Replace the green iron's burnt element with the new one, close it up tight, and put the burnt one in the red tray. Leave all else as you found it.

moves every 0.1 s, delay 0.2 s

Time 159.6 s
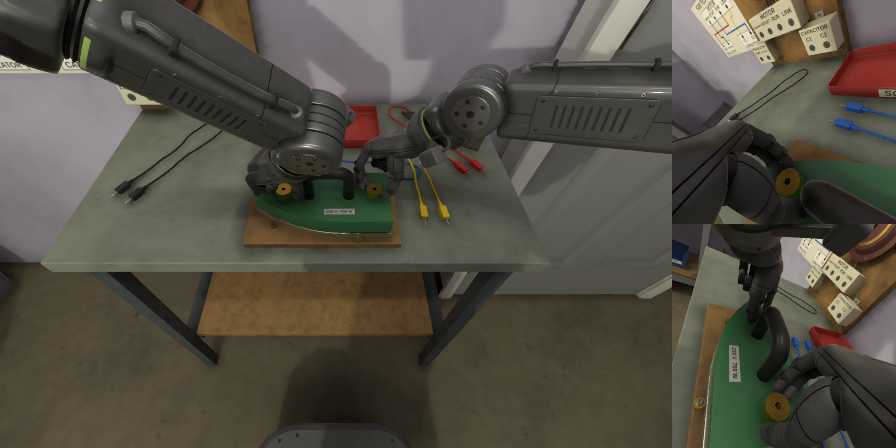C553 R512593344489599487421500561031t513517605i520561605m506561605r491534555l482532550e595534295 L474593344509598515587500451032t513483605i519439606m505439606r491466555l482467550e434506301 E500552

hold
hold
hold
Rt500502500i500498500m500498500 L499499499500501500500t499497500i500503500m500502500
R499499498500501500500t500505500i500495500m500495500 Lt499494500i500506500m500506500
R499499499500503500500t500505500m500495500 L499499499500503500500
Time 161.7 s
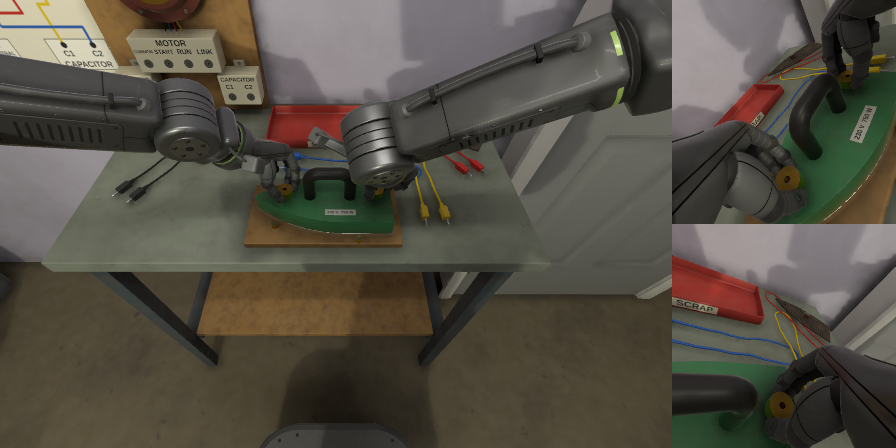C553 R512594344486598511567501574019t511523604i521554605m506556605r492534549l482533545e567515304 L474594345513599489444498417018t516476604i521445605m504445605r492466549l482466545e395523293 E500552

hold
Lt490478491m501507497r500499499
hold
R500499499500500500500 L500499499t491479492i498509497r500499499
Rt502511497i499495499m499494498 Lt495489497i499505499m500505499
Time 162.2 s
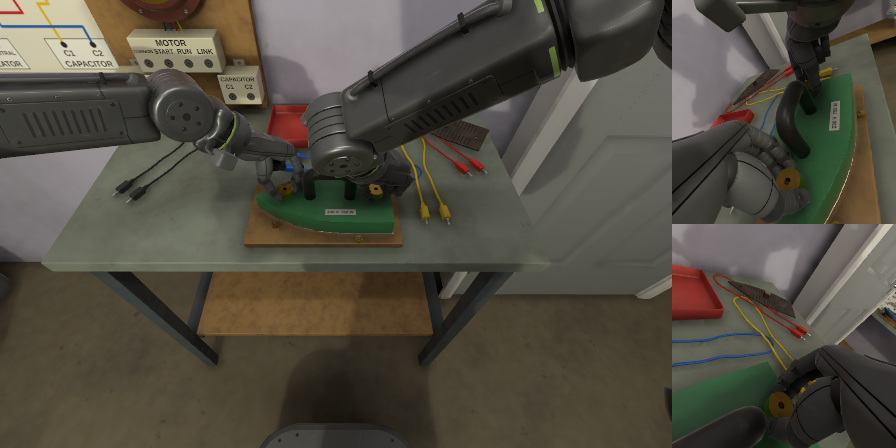C553 R512594344492599515587500550019t512523604i521554605m506556605r492535548l482534544e554509303 L474594345511598486421500438018t517476605i521446605m505446605r492465548l481465543e392534294 E500552

R501499499500498500500t500499500i500499500m500499500e498497499 L500499499500499500500t501500500i500501500m500501500r500501500
R501499499500493500500i500501500m500501500e501494497 L500499499500493500500t500501500i500499500m500499500r500501501
R501499499500484500500t500499500i500502500m500502500 L500499499500484500500t500501500i500499500m500499500
R501499499500472500500t501499500i500502500m500502500 L500500497500472501500t499502500i500498500m500498500e502486497
R501499499500459501500t501498500i500503500m500503500 L500500497500459501500t499502500i500497500m500497500e500498499
R501500499500449501500t500496500i500504500m500503500r500500502l500500501e555512495 L500500497500450501500t498505500i500495500m500495500r500500502l501502502e502507504
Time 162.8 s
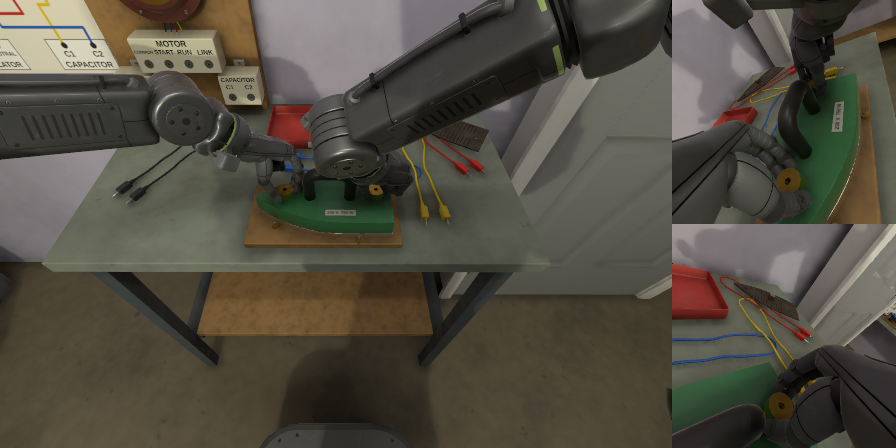C553 R512594344491599514583500556023t512521605i521556605m506558606r492535548l482534544e554508302 L474594345512598487426500433022t518478605i521444605m505444605r492465548l481465543e392533294 E500552

R501500499500439501500t500497500i499504500r500499503l500499504e575529495 L500499498501439500500t497503500i499496500m500496500r500501505l500501502
R501500500500432500500e583542491 L501499499501431499500t496502500i499498500m500497500l500502504e529496523
R502500501500429501500r500499505e575541485 L503499499501428499500l500500503e549475528
R503500501500429501500r500500504e558534484 L503499499501429500500m499498500r500500502l500500502e568455527
R502500501501433501500m499501500l501500501 L501499498501433501500m499499500r500500502l500500501e579446520
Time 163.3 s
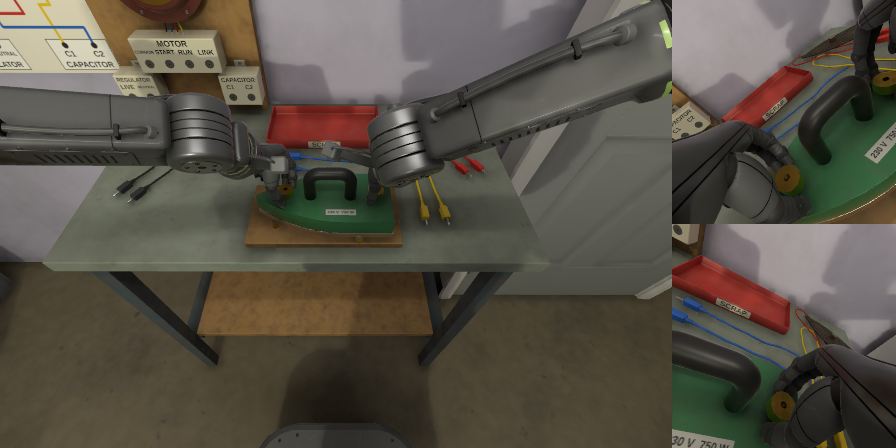C553 R512594344484599501513501599031t512517605i520561605m506561605r492534551l482533547e583517298 L474594344518598498500498400031t514482605i520439605m506438605r492466552l482466546e399530299 E500552

R500499501501440502500l501500501e525526494 L499499498501439502500l500500501e582448512
R498499502501445502500r500500502l500500501e520544501 L498499498501444502500m500501501r500500502l501501503e580456504
R498498502501457503500m500502501l500500502 L498499499500455502500e565469500
R500499501501473502500e510537504 L499499499500472501500m500502501
L500499498500487501500m500501500
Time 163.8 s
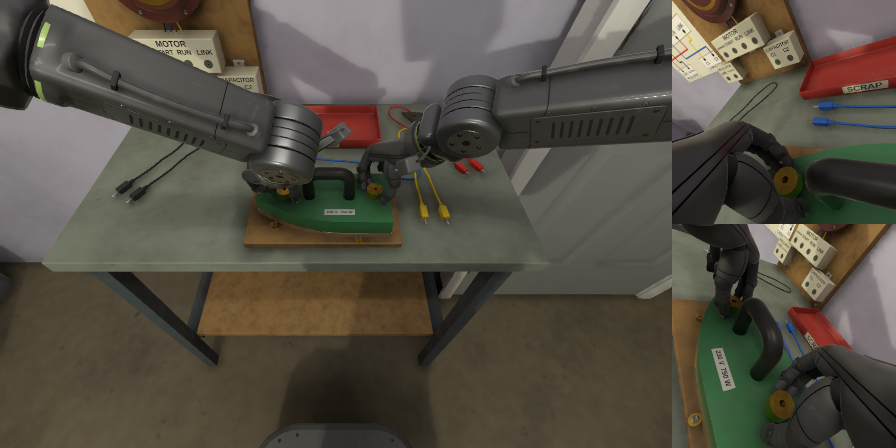C553 R512594344489599488436502577031t512517605i520561605m505561605r492534555l482533548e593526295 L474594345513598513574499433032t513483605i520439605m505437605r492466555l482467548e424513304 E500552

R499499498500496501500 Lm500502500
hold
hold
Lm500499500
Rt500503500i500497500m501497500 Lt499496500i500503500m500503500
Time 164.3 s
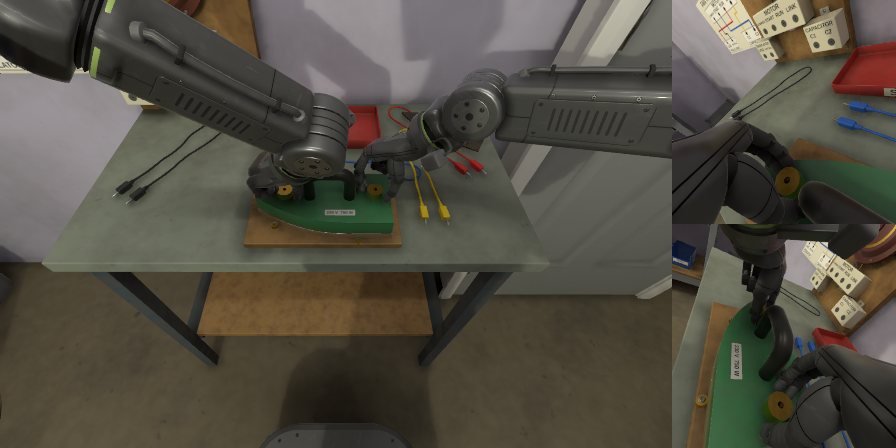C553 R512594344490599487419500559032t512517605i520561605m505562605r492534556l482533550e596535296 L474594344508598516588500453031t513483605i520439605m505439606r492466555l482467550e434509303 E500552

Rt500505500i500495500m501495500 Lt499494500i500505500m500506500
R499499499500501499500t500505500i500495500m500495500 L499499499500501500500i500505500
R499499499500503500500t500505500i500495500m500495500 L499499499500503500500t500495500i500506500m500503500
R499499499500506500500t500505500i500496500m500496500 L499499499500506500500t501494498i500502499m500503498
R500500499500512500500t501507498i499496499m500496498r500500499 L499500499500513500500t501486496i499506498m500507497r500500498l500500498
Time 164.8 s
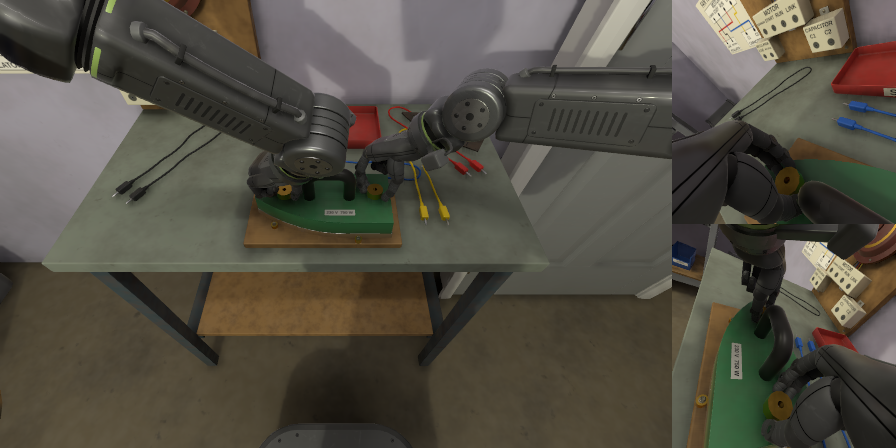C553 R512594344490599486420500560023t512521605i520557606m505557606r492534556l482533550e596535296 L474594344508598515588500452023t512478605i520443606m505443606r492466555l482467550e434509303 E500552

R500500499500521500500t502516495i499493498m499493497r500500497l500500498 L499500500500521500500t502481493i499508497m500509496
R500500497500533499500t503522492i498489496m499490495l501500498e497487498 L499499500500534500500t501485495i499506498m500507497r500500497l501500498e474496491
R500500497500545499500e496496502 L499499500500545499500t500485495i499507498m500508497l501500498e457504490
R500500498500556499500t504521493i498488496m500488496r500500498l501500498 L499499500500555499500t499482494i499509498m500509497r500500498e434523491
R500499499501566500500i498487496r500500498 L499499500500564499500t497480493m500510497r500500498l500500498e419540488
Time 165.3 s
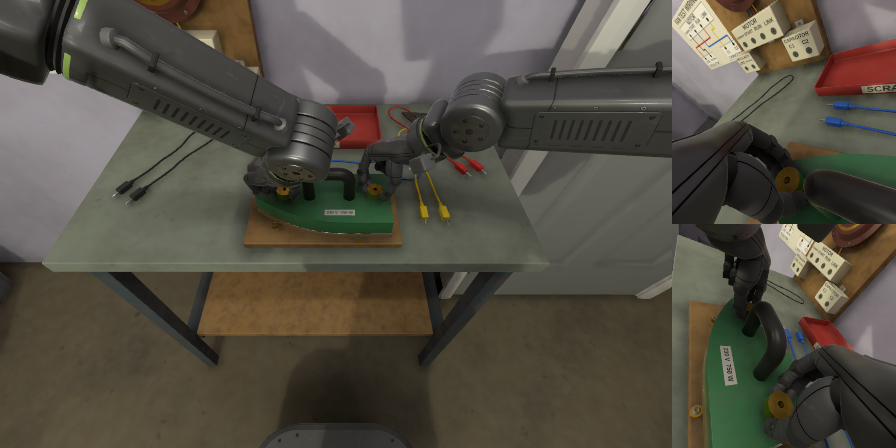C553 R512594344487599488435500576020t511523604i520555606m505556605r492534554l482533549e596532295 L474594345511599513575500434020t515476604i520444605m505444605r492466554l482467548e429508302 E500552

R499499499501571500500r500500498l500500498e461490524 L499499500500570499500t495479492i499509497r500500498l500500498e420547483
R499499498502572500500e442471525 L498499500501572500500t493481493m500512496r500500498
R499499498502569500500t505522492r500500498l500500498e426454520 L497499499501570499500t491482493i499507498r500500498l500500498
R500499498501564499500e419448512 L498499500501564499500e476513488
R500499498501559498500e420453503 L498499501501557498500t488485494m500511496r500499498l500499498e479530496
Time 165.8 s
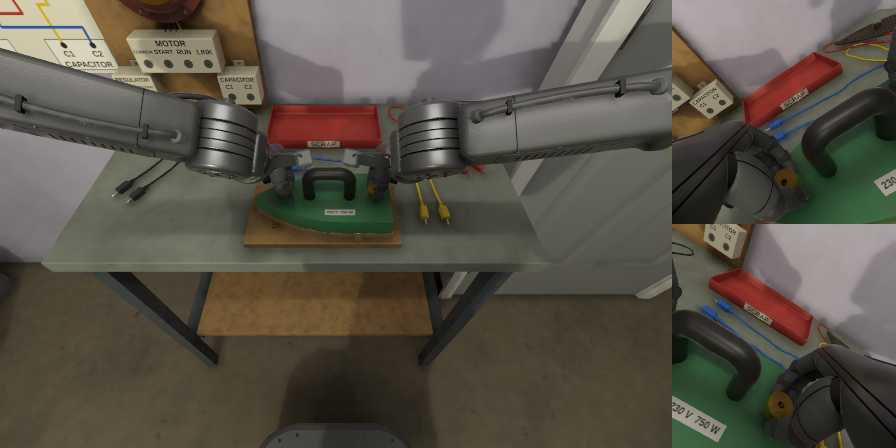C553 R512594344483598502519502598019t510523604i520554605m505555605r492533551l483533546e585528301 L475594344516599497495498400016t520474604i520446605m504444605r492466551l482467546e401520296 E500552

R500498498500552498500t508522493i498489497r500501498l500501499e427464497 L498499502501550498500e482545503
R499498498501536499500 L497498502501535497500t493485494i498508498m500512496
R499498499500520499500e472489497 L496498502500520498500
Rt509520493i497489496m499491496r499501499l500501499 Lt492488496i499506498r499499499l500499500
R500499500500502500500t510517495i497491497m499492497 Lt490492497i499505498m501509497
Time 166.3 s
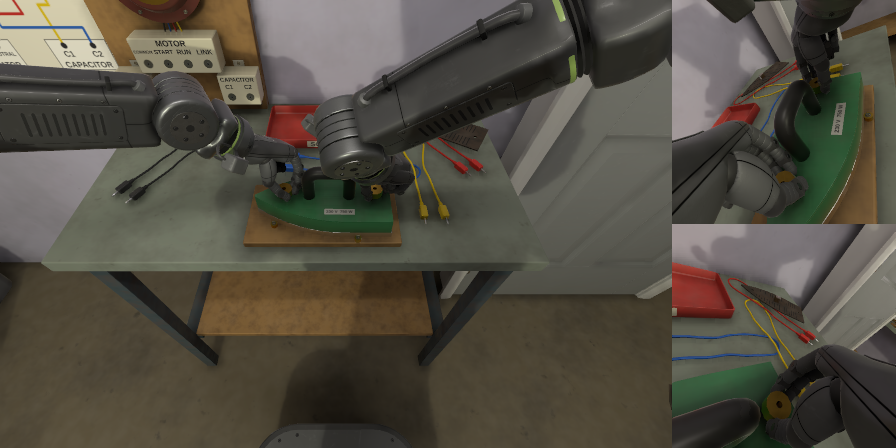C552 R512593344491598515585500553018t509523604i521554606m505555605r492534548l482534544e554509303 L475594344510599487423500436007t524467602i519449604m504445605r492466548l482466543e393532295 E500552

Rt510516496i497492497m500494497 Lt489495499i500503499m501507498
Rt510515496r500501499l500501499 Lt489498500i500501500m501505499r500499499
R499499500 Lt488500500i500501500m501505499
Rt505508498i499496499m500497499 L497499501499499500500t490501500i499500500m501504499r500499500
R499499500500499500500t499500500i501500500m499500500r500499501l500499501e497497498 L498499501499498500500t489505501i500497500m500500499r500500501l500500502
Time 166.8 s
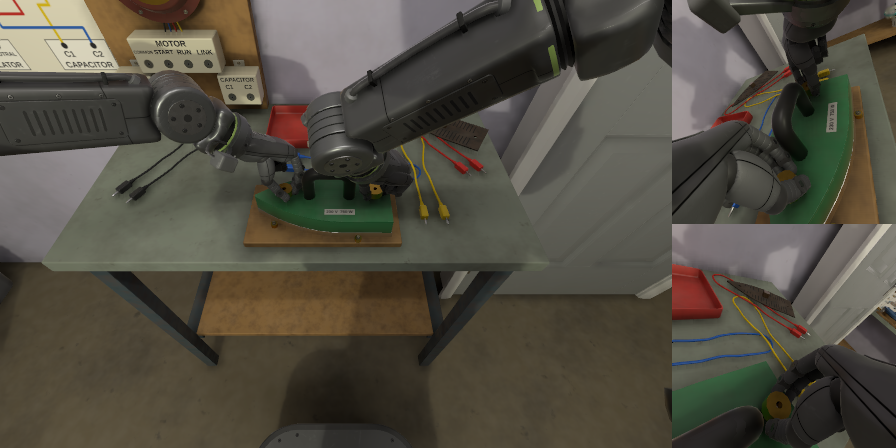C552 R512594344491599515587500550019t510522604i520555605m505554605r491535548l482535543e553509303 L475594345510599487421500439010t525469603i520448605m505445605r491465547l482465543e392533295 E500552

R499498500500497500500t499499500i500501500m499501500e497495497 L498498500499496500500t491509501i500494500m500496499r500501504l501502506
R499497500500495500500t500499500i500502500m500501500 L498497500499495499500t491510501i500493500m500495499r500502507l500501504
R499495500500489500500t501498500i500502500m500502500 L499495499500490499500t491507500i500494500m500495500
R500492499500482500500t501498500i500503500m500502500 L500492498500482500500i500497500m500497500l500500501
R501490499500470500500t502496500i500505500m500504500r500500502l500500501 L501490497500470501500t498501500m500499500r500500502l500500501e503481496
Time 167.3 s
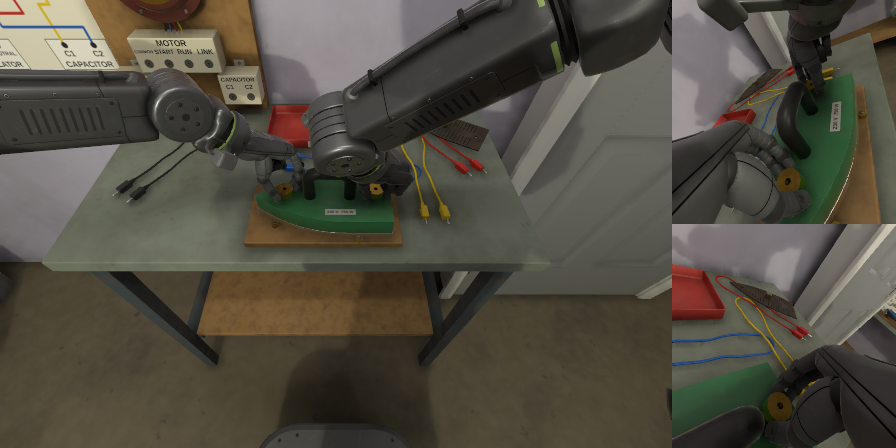C553 R512593344491599515586500552023t508521604i520556606m504557606r492534548l482534544e553507302 L474593345511599487423500436025t516479605i520442605m505441605r492465551l482467547e392532294 E500552

R502490499500458500500t503497500i500504500r500498503 L501491496499458501500e502492499
R502492499500448500500t503499500i500502500r500499505l501499504e558508491 L501492498500448500500l500500501e506499505
R501494500500439501500t502500500r500500503e576529492 L501494499501438500500e517497514
R501496500500432501500r500500502l500500503e580539490 L502495500501431500500e534487522
R503498501500430501500r500500502l500500502e571541487 L503496499502429500500l501500501e553469525
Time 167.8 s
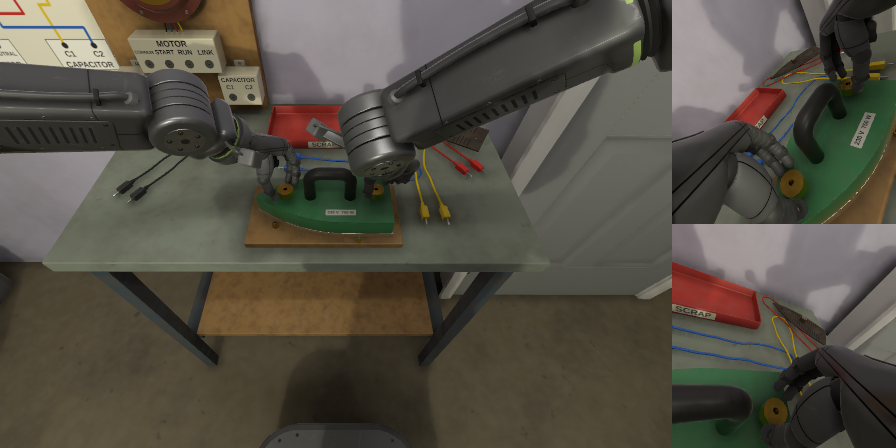C552 R512590345486599507547500589032t512517604i520561606m505561606r492533552l482533546e571508298 L474591344515599492466498406031t512483605i520439605m505439605r492466555l482467549e394527294 E500552

R503500500500431501500 L503498499502431500500e571452521
R502502500501436501500 L501501498501435501500e582446514
R500504502501440502500r500500501l500500501e525537499 L499504498501439501500l500501500e586452507
R499506503502448502500r500501501e521552506 L499506498501446502500e575469505
R499509502501462503500 L499509499501461502500e553488506
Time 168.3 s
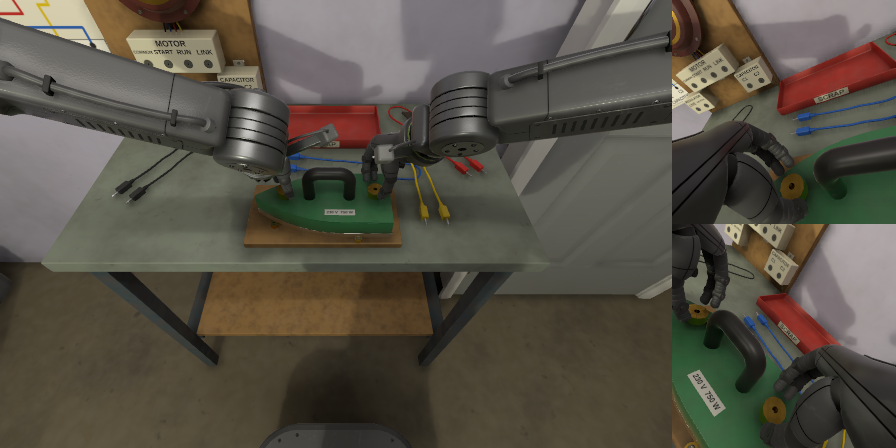C553 R512590344487599491453502588032t512517604i520561606m505562606r492533554l482533549e591520294 L474590344515598509558498419031t512483605i520439605m505439605r492466555l482467550e420511301 E500552

R500510500500477502500 L500510499500476501500e531501507
R499507499500489501500 Le514504505
L499504498500495500500
hold
hold
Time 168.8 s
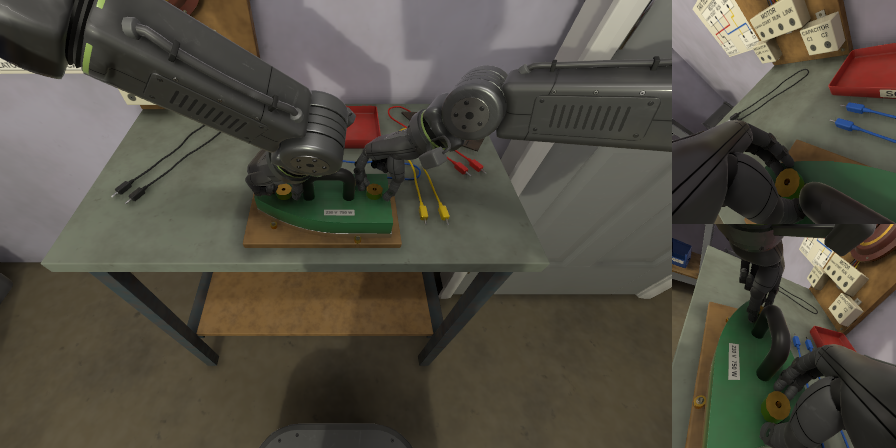C553 R512593344490599487420500560032t512517604i520561606m505562606r492534555l482533550e595533296 L474594344509598516588500452031t512483605i520439605m505439605r492466555l482468550e434508302 E500552

R500500499
Rt500501500i500498500m501498500 L499499499t500498500i500501500m500501500
Rt500505500i500494500m501494500 Lt500494500i500505500m500505500
Ri500494500 L499499499500501500500
R499499499500502500500t500504500i500494499m500494499 L499500499500503500500t500494500i500505500m500505500
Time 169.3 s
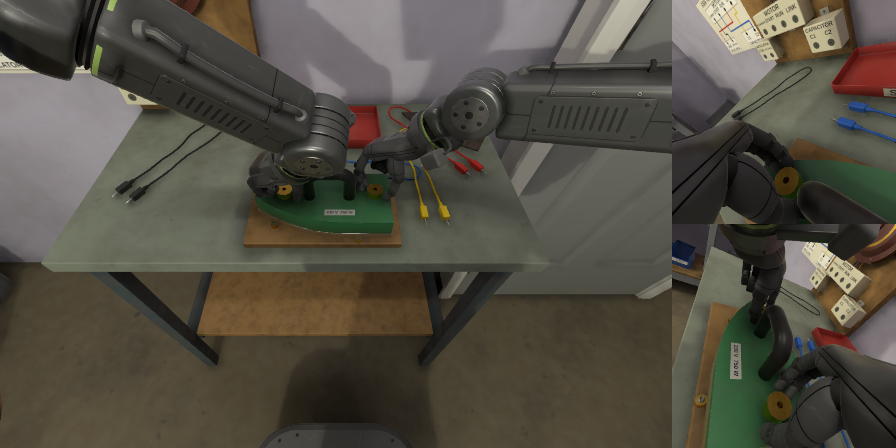C553 R512594345490599487420500560031t512517604i520561606m505561606r492534555l482533550e595533296 L474594345508598516588500453031t512482605i520439605m505439605r492466555l482468550e435508303 E500552

R499499499500504500500t500504500m500499499 L499500499500504500500t500499500
R500500499500510500500t501505499i499496499m499496499 L499499499500510500500t501491498i499504499m500503499r500500499
R500499498500518500500t502514496i499493498m499493497r500500498l501500498 L499499499500518500500t502484495i499507498m500506497r500500497l501500498
R500500498500530500500t503522493i498489497m499489496e496485498 L499500500500530500500t502479492i499509497m500509496
R500500497500541499500t503521493r500500498e499498500 L499500500500541500500t501480493
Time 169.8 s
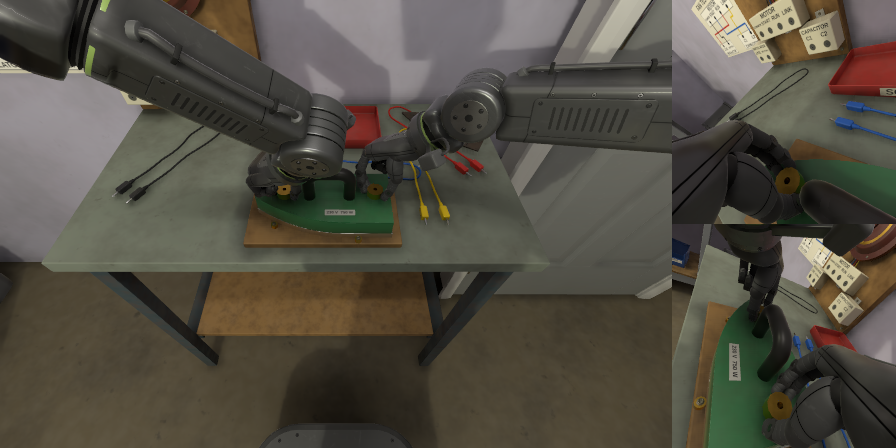C553 R512594345489599487424500565021t512522605i520555605m505556605r492534555l482533550e595531295 L474594344509598515585500447021t513477605i520444605m505443605r492466555l482468550e432508302 E500552

R500500498500550500500t504521493i498488496m500488495r500500498l500500498 L499499500500550499500t500478492i499511497m500510497r500500498l501500498e444515492
R500499499501561500500t507520493m500487495r500500498e486508513 L500499500499560499500t498478492r500500498e423536491
R500499499501569500500i497488496r500500498l500500498e468495521 L499499500500568499500t496479492r500500498l500500498e414549486
R499499498501573500500t510520494r500500498l500500498e446473524 L498499500501572499500t493480492m500511496r500500498l500500498e425547480
R498499497501573500500e425452521 L497499500501573500500t492482493r500500498e445535479
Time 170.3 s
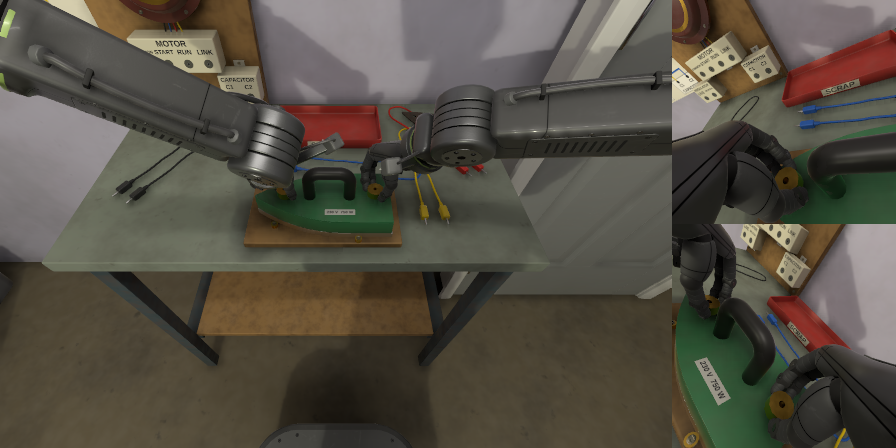C553 R512594344484599495479501598018t507524603i521554605m506556605r492534552l482533547e591530298 L475594345516599504534498406017t519474604i520446605m505444605r492466551l483468546e409515299 E500552

R499498497502569499500t514520493i497488496r500500498l500501498e415444513 L497499499501568499500t495482493r500500498l500499498
R500498498501563498500e414449504 L496498501501562498500e478525492
R499498498501557498500t514520493m499489496r500500498e419460498 L497498502501555497500e482541500
R498498499501542498500e439474496 L497497502501540497500t491490496m501509497r500499499l500499499
R496498500501524499500t516518494m500496498r500501499l500501499 L496497502501523497500t491493497i499503499m500507498
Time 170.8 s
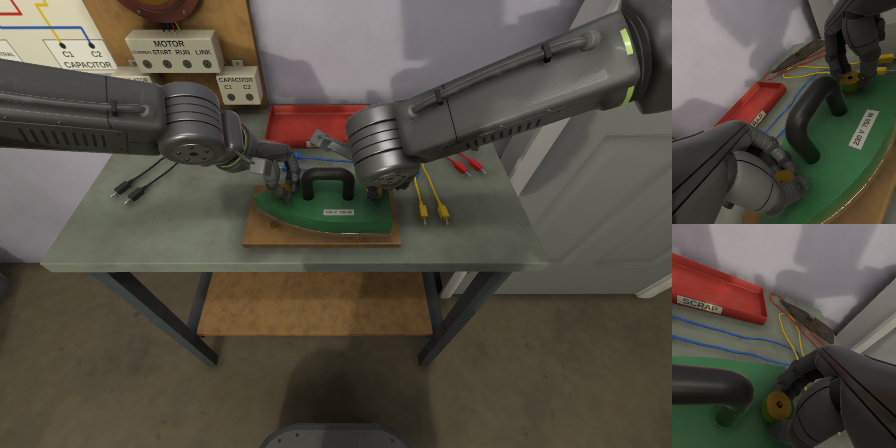C553 R512594344487599511569501572016t505525603i520554605m505552604r492534549l482534544e560511303 L475594344512599489441498419006t524466602i520450604m504445604r492466549l482467544e393528294 E500552

R496498501t517516495m500498499 Lt491499500m500507498
Rt517515496i498490497r500501499 Lt490503502i500501500m500505499r500499499l500499499
Rt516513496i498491497 Lt489506503i500501500m501504499
Rt516512497m500498499r499501499 Lt489507503i500499500m501503499l500499500
Rt510507499i499494499m500499500r500501500 Lt490508503m500503499r499499500l500500501
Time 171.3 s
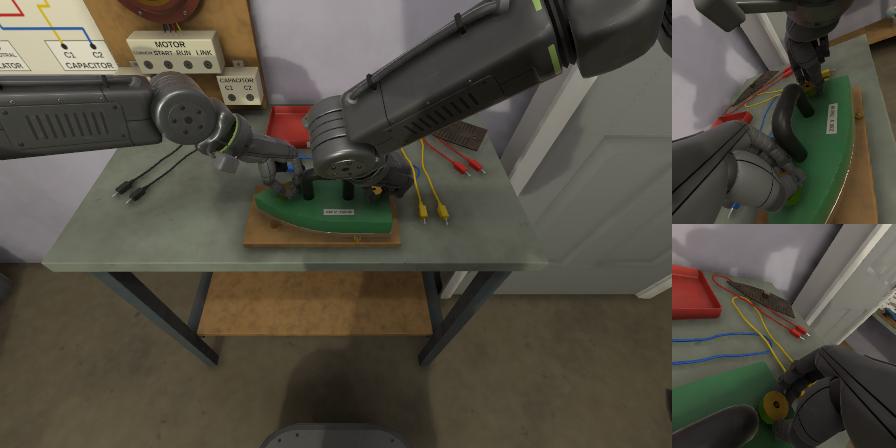C552 R512594344492598515586500550014t504526603i520554605m505551604r492535548l482535543e551508303 L475594345510599487421500439000t525461600i519450604m505446605r492465548l482465543e391534295 E500552

R496498502499500500500t502501500i500499500r500500501 L495500501499499500500t489512504i500496501m500500499r500501501l501502502
R496498502499498500500t500499500i500501500m500501500 L495499501499497500500t489518504i501492501m500496500r500501505l501501503
R497497501499496500500t501499500i500502500r500499500 L495498501499495500500t488520504i501490501m500494500r500501507l501502506
R497495500500491500500t502498500m500502499 L495497501500491500500t486523503m500494500r500501506l500501505
R497492500500484500500t503498500i500503500m500502500 L495494500500483500500t484524503i500493500m500497500
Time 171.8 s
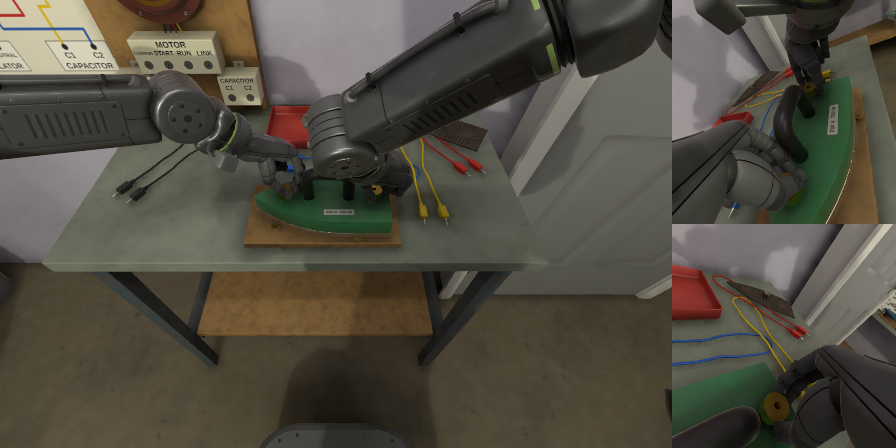C552 R512594345492599515586500551017t501524602i520555606m505552604r492535548l482535543e552508303 L475594345511599487422500437007t526464601i520445605m505443605r492466550l482466545e391534295 E500552

R498490500500473500500t506495501i500505500m500506500r500500502l500499502e522491490 L495493499499473500500t482526503e499485495
R499490500499459500500t509495502m500507501 L498491498499460500500t488512500i500499500r500500501l500500501e501490497
R501491498499448500500m500506500r500499505l500498505e556505490 L501491497500449500500t499499500i500501500e506492503
R502493498499438501500m500503501r500499503l500500503e577528493 L502492497501438500500t504493500e517492512
R503496499500432501500t502500500m501500500l500500503e584541491 L503494499501430500500e533484521
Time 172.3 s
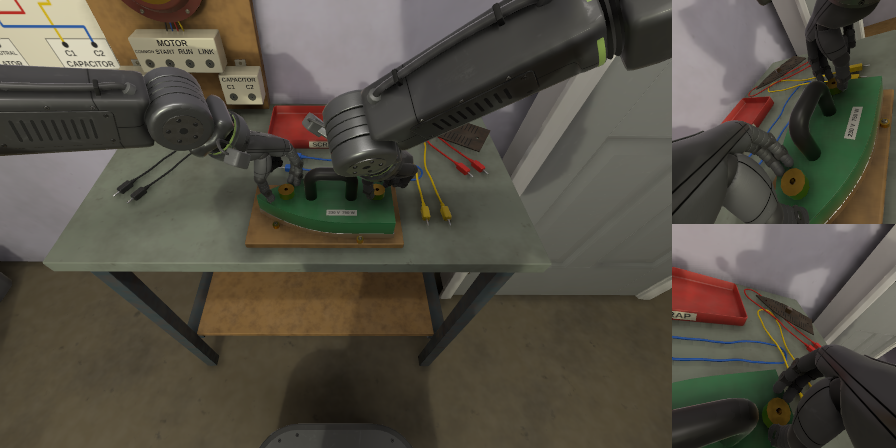C553 R512590345487599511563500578030t509518604i520560606m505560605r492535550l482534545e564505298 L474591344514598490448498414040t508491604i520438605m505439605r492466555l482467550e393529293 E500552

R503499501500429501500m500499500r500500502e575544487 L503497499501428500500t503495500e553469526
R503501501500429501500m500499500r500500503l501499503e556537486 L503498499501429501500e573452523
R501502501501433501500l501499502 L501501498501433501500e585445516
R500504501502437502500e527542499 L499504498501436502500e589450508
R499506502502447503500e520552506 L499507498501445502500e577468506
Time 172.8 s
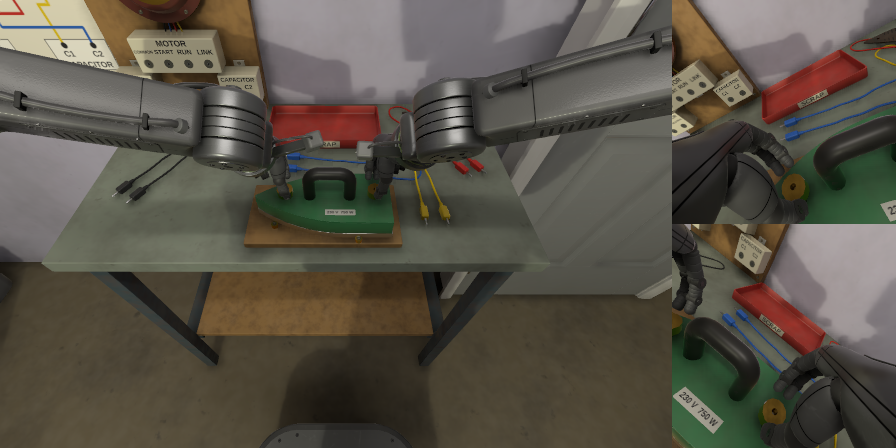C553 R512590344485599495480502598031t512517604i520561606m505561605r492534554l482534549e588517295 L475590344518598504533498406031t512483604i520439605m505439605r492466555l482467550e406520299 E500552

R500510502501462503500e513549508 L499509499501460502500e554488506
R500510501500477502500 L500509499500477501500
R499507499 L499507498500489501500
hold
hold
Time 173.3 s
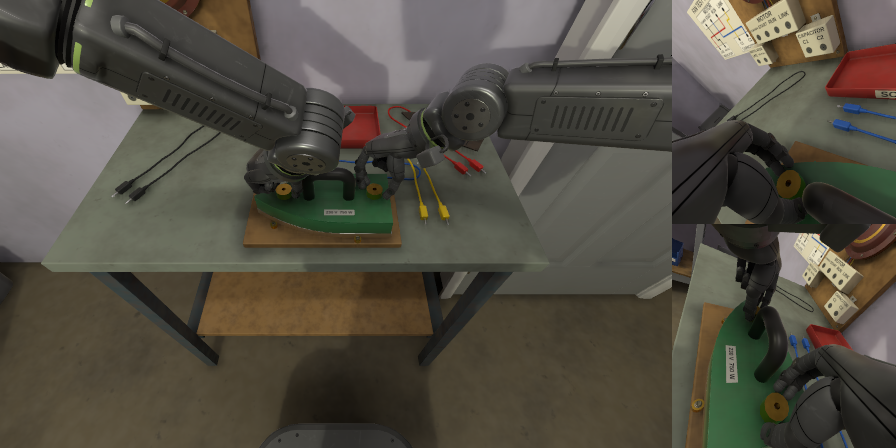C553 R512593345490599487422500562031t512517604i520561606m505561605r492534555l482533550e595533295 L474593345509598515586500450031t513482604i520439605m505439605r492466555l482467550e432508302 E500552

hold
hold
Rt501501500i500497500m500498500 Lt500499500i500501500m500501500
R499500499500501500500t501505500i500494500m500495500 L499499500500501500500t500496500i500505500m500504500
R499499499500503500500i500494500m500495500 L499499499500503500500m500504500
